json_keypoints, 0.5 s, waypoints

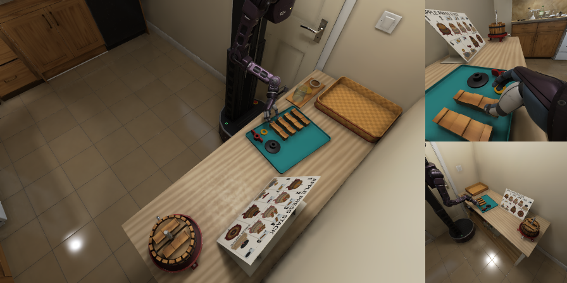R 393 -289 70, 70 -8 -71, -12 -99 0, 39, tips 13 14 105, 20 65 105, 6 66 105, -8 34 56, -18 33 50. Base. Camera 763 -1035 1066, -41 33 -85, 66 76 -2
{"arm": {"points": [308.3, -278.7, 154.9, 396.2, -259.6, 70.2, 389.3, -317.9, 70.3], "thumb": [12.7, 13.9, 104.7], "index": [20.2, 64.9, 105.5], "middle": [5.8, 65.6, 105.5], "ring": [-8.5, 33.5, 55.5], "little": [-18.2, 32.6, 50.0]}, "base": [0.0, 0.0, 0.000]}

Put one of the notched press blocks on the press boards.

{"arm": {"points": [310.9, -279.5, 108.5, 398.8, -260.2, 23.8, 391.9, -318.8, 23.8], "thumb": [12.8, 13.9, 104.8], "index": [20.2, 64.7, 105.5], "ring": [-8.6, 33.6, 54.9], "little": [-17.9, 32.5, 50.0]}, "base": [0.0, -0.1, 0.000]}
